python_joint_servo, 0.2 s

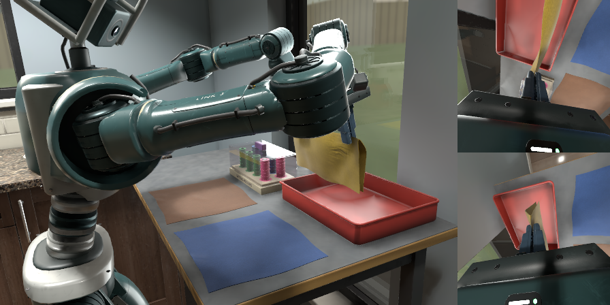R joints 103 46 -85 95 -91 94 -41, 525 -220 216, 26 0 -97, -97 -1 -26, 2. L joints 105 5 -88 75 89 -93 -19, 521 -34 216, 27 1 -96, -96 -2 -27, 2. Torso joints 421. Base. Camera 10 -812 406, 36 89 -27, 92 -39 -6
right.servo_j([1.798, 0.794, -1.481, 1.664, -1.584, 1.638, -0.718])
right.gripper.move(0.002)
left.servo_j([1.836, 0.095, -1.529, 1.309, 1.553, -1.615, -0.339])
left.gripper.move(0.002)
torso.move(0.421)
base.move(0.000, 0.000, 0.000)

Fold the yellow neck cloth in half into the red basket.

right.servo_j([1.778, 0.758, -1.489, 1.562, -1.648, 1.575, -0.786])
right.gripper.move(0.000)
left.servo_j([1.838, 0.042, -1.575, 1.179, 1.513, -1.546, -0.416])
left.gripper.move(0.000)
